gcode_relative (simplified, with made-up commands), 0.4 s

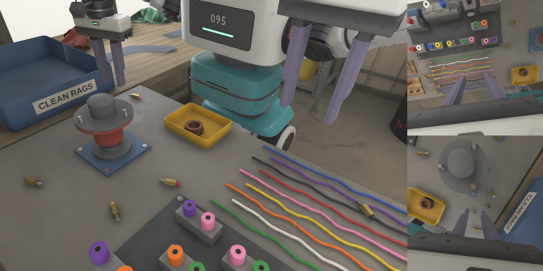R 375 -171 988, 1 0 -100, 34 -94 1, 35. L 379 339 1118, 0 0 -100, 0 -100 0, 56. Base. Camera 740 432 1326, -62 -49 -62, -63 77 2

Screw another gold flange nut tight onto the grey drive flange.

T1 G91 G1 X-23.4 Y-11.8 Z-35.8 A0.0 B0.6 C37.3 S35.5
